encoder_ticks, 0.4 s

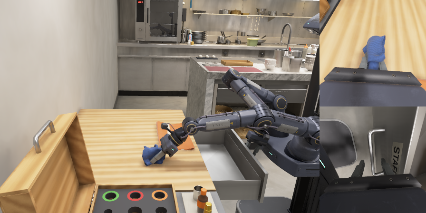R joints -11 64 47 133 -97 68 43, 279 14 750, 31 0 -95, 95 0 31, 50. L joints 6 70 7 28 -33 35 8, 848 277 870, 72 5 -69, 7 -100 0, 23. Torso joints 425. Base. Camera 912 1321 1485, -8 -94 -33, -100 7 3
1925,2778,2578,3561,941,2826,2539,50,2112,2848,2132,2368,1670,2451,2142,23,425,0,0,2048

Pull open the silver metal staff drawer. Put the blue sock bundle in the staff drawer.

2029,2648,2733,3518,1180,2838,2315,50,2112,2845,2132,2373,1670,2453,2144,13,425,0,0,2048
